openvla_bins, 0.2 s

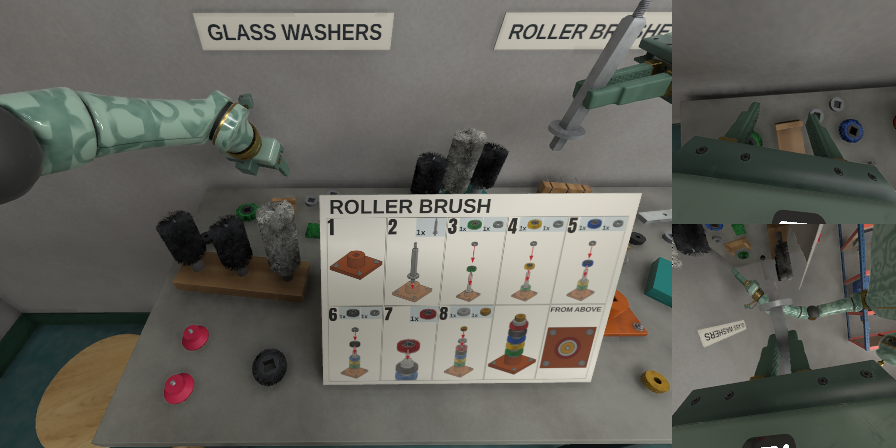R 302 -154 359, -97 18 19, 0 73 -69, 14. L -150 -128 694, 16 18 97, 96 21 -20, 65. Base. Head 0 46. Camera 518, 0 -70 -72

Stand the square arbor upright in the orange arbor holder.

128 128 128 128 128 128 21 128 128 128 128 128 128 151 127 99 128 128 128
